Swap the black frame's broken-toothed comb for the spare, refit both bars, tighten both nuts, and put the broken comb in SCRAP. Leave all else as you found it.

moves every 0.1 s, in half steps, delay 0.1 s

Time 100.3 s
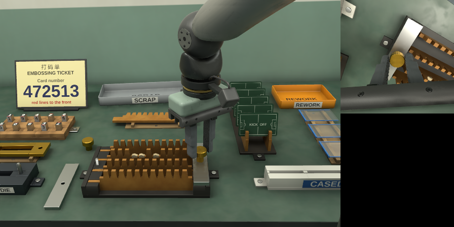C528 R512596388500600500413500450035e559493325

R502500498500550500500
R502500500500594500500
R500500500500614500500
R498502500500618500500
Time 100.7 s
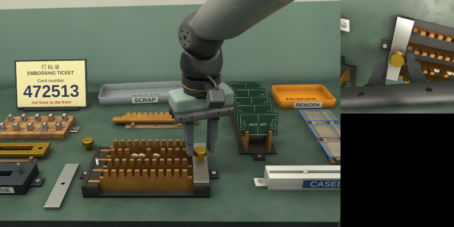C528 R512595388500600500401500485033e559493324

R500502500500618500500
R500500500500618500500
R500500500500618500500
R500500500500618500500
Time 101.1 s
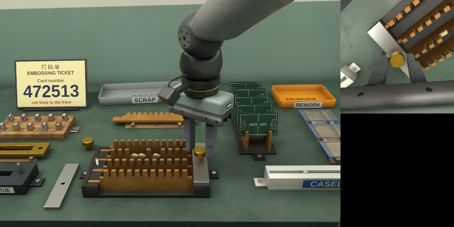C528 R512596388500600500427500568033e558493324

R500500500500618500500
R500500500500618500500
R500500500500618500500
R500500500500618500500
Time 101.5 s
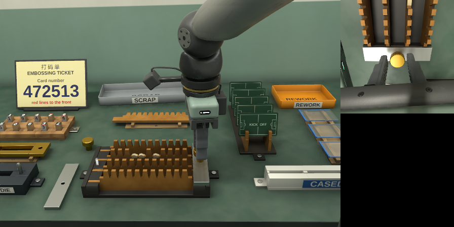C528 R512596388500600500507500600033e558493324

R500500500500618500500
R500502500500618500500
R500502500500618502500
R500500500500618502500
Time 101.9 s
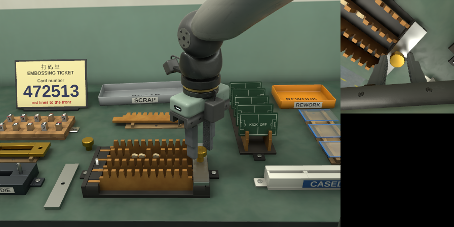C528 R512596388500600500582500557033e557493324

R500500500500618500500
R500500500500618500500
R500500500500618500500
R500500500500618500500
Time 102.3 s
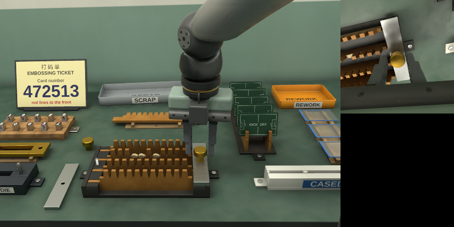C528 R512596388500600500596500471033e557493323

R500502500500618500500
R500500500500618502500
R500500500500618502500
R500500500500610500500
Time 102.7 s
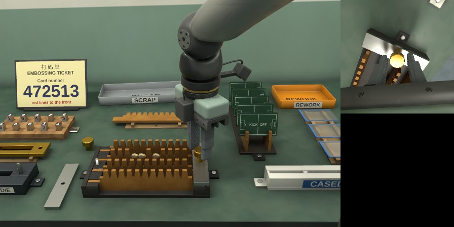C528 R512596388500600500537500407033e557493323

R500500500500570500500
R500500500500524500500
hold
hold
